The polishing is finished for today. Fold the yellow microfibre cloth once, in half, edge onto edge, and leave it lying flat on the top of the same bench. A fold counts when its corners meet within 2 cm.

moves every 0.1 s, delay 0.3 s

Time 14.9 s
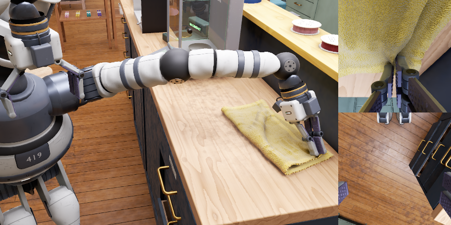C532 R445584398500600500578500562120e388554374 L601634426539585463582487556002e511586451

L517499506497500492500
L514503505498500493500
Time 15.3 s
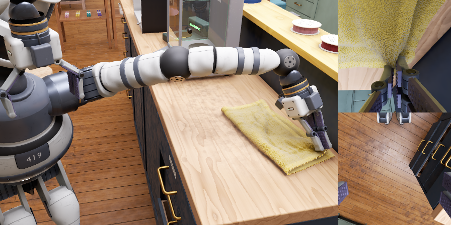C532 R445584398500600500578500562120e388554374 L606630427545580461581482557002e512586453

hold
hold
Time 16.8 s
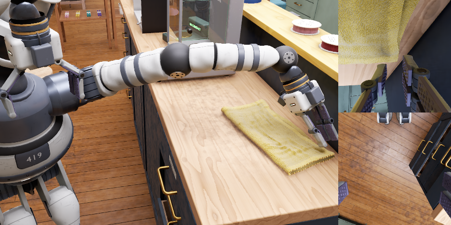C532 R445584398500600500578500562120e388554374 L606625431548579461580479556022e510580454

L457479529511498515515
L456480530512498516500
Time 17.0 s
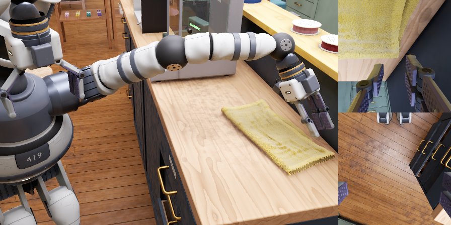C532 R445584398500600500578500562120e388554374 L599618435543583465581482556055e506575453

L454480531512499516518
L454481531511499516500
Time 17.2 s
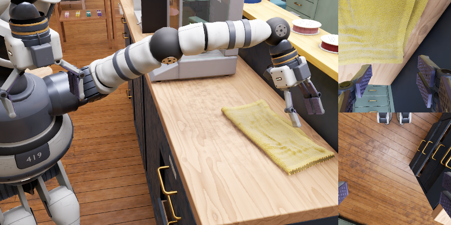C532 R445584398500600500578500562120e388554374 L591614441536589472582485556068e503571452

L454482532511499516514
L457483530511499515500e491492499
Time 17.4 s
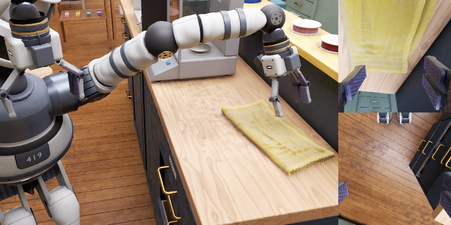C532 R445584398500600500578500562120e388554374 L583609447527594479582489556084e500568452

L461485527510499513506
L470488521508499510500
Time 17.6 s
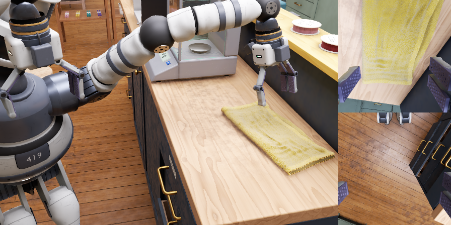C532 R445584398500600500578500562120e388554374 L574606453518597486583493556097e498564453

L480492514505499508500
L489496507503500505500
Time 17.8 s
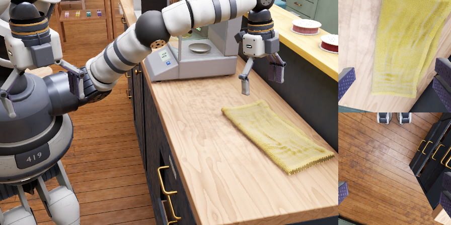C532 R445584398500600500578500562120e388554374 L565602460509599493583496556108e495563452

hold
hold
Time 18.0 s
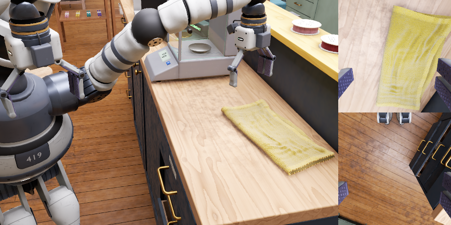C532 R445584398500600500578500562120e388554374 L560600463504600498582498557110e494562452

hold
hold
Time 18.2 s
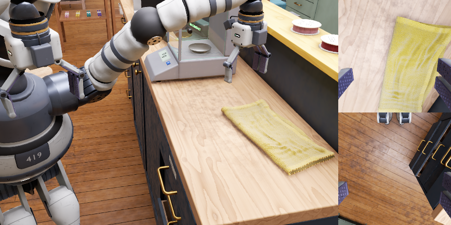C532 R445584398500600500578500562120e388554374 L558599465501600500582500557110e494562452

hold
hold
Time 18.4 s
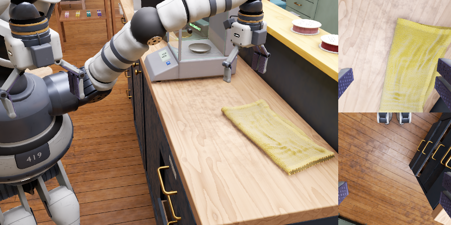C532 R445584398500600500578500562120e388554374 L558599465500600500582500557110e494562453

hold
hold
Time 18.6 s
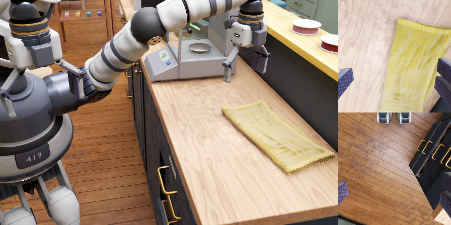C532 R445584398500600500578500562120e388554374 L558599465500600500582500557110e495562453

hold
hold
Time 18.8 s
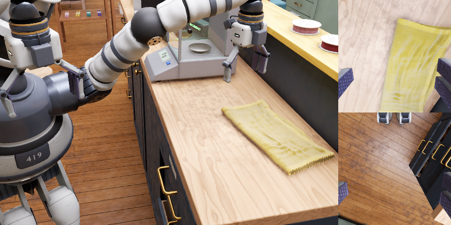C532 R445584398500600500578500562120e388554374 L558599464500600500582500557110e495562453

hold
hold
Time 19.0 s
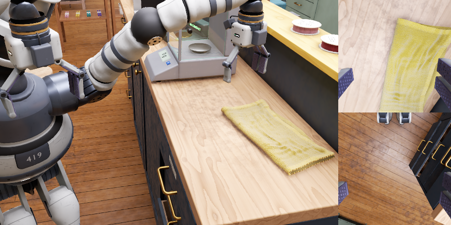C532 R445584398500600500578500562120e388554374 L558599464500600500582500557110e495562453

done
